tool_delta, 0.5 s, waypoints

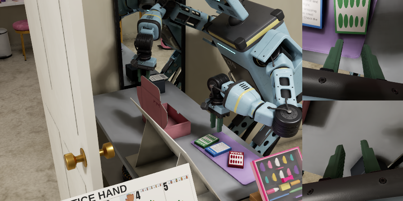R -61 711 1670, -6 99 13, -94 -10 33, 29. L 254 821 1378, 0 100 -1, -48 0 88, 33. Base. Camera 875, -2 44 90, 100 3 0

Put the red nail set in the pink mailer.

R501499501500500501500 L549489468499501501542 B500500500
